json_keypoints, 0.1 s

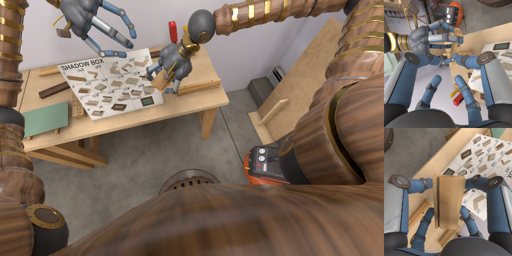R 579 -16 251, 23 51 -83, 96 5 29, 85, tips 0 -54 178, 55 3 178, 3 51 177, -59 -2 178. L 632 82 399, -22 -68 -70, -52 69 -50, 54, tips 0 37 179, 37 0 178, 0 -37 179, -37 0 179. Base. Camera 96 -16 745, 40 -11 -91, -26 -97 0
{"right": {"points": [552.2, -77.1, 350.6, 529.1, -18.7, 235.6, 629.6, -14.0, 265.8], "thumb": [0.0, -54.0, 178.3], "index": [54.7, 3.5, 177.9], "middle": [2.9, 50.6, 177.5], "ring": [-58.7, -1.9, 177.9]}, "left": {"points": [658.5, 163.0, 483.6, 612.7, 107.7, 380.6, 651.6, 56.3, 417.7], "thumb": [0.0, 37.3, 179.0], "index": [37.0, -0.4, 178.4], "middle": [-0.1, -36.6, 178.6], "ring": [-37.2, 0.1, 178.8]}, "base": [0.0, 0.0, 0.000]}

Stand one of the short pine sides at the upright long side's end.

{"right": {"points": [549.2, -76.6, 368.3, 537.2, -13.2, 257.7, 619.2, -1.3, 291.9], "thumb": [1.0, -41.2, 174.5], "index": [38.2, -10.4, 172.8], "middle": [-5.2, 41.3, 175.1], "ring": [-49.6, 5.8, 175.9]}, "left": {"points": [671.3, 156.1, 472.0, 624.3, 102.6, 368.5, 661.6, 49.7, 405.8], "thumb": [0.0, 37.5, 178.8], "index": [37.5, -0.4, 178.6], "middle": [-0.1, -37.2, 178.8], "ring": [-37.2, 0.1, 178.7]}}
